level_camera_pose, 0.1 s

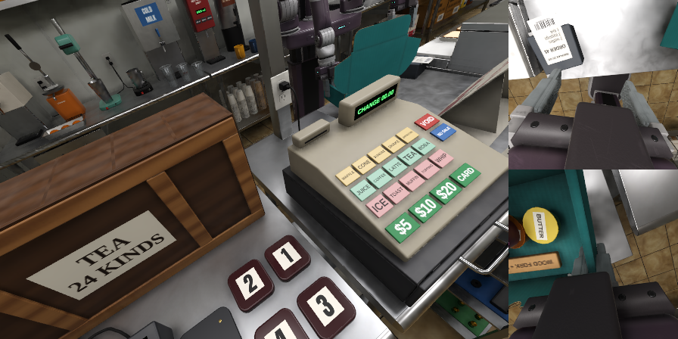R 246 472 946, 6 98 -19, -96 0 -27, 13. L 624 336 1172, 4 99 -14, -97 0 -26, 94. Base. Camera 579, -15 66 73, 97 22 0
R562618486506598481404500473013 L656584543504599486403500474094 B500500500

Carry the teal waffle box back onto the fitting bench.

R570621487508598480404502472007 L656584543503599486403500474094
